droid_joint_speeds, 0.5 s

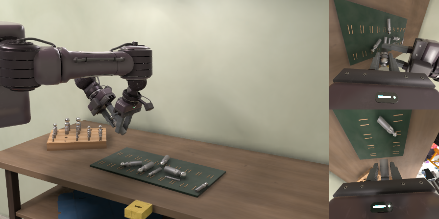R joints 89 9 -96 68 -71 16 41, 521 54 141, -12 32 -94, -94 -35 0, 33. L joints 88 59 -104 110 -32 10 -19, 511 81 162, 25 -67 -71, 24 -66 71, 23. Torso joints 809. Base. Camera -215 -1150 586, 60 76 -25, 79 -61 2

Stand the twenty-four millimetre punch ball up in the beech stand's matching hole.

[0.11, 0.02, -0.07, 0.03, -0.02, 0.10, -0.06, 0.70, 0.16, 0.13, 0.01, -0.02, -0.28, 0.15, -0.09, 1.00, -0.001, 0.000, 0.000, 0.000]
